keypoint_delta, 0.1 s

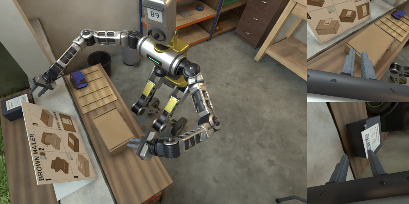R -697 857 668, -71 56 -43, -48 -83 -28, 42. L -82 752 310, -78 53 32, 38 0 92, 14. Base. Camera 1681, 2 81 58, 100 -2 0

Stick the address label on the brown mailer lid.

R495501496 B500500500
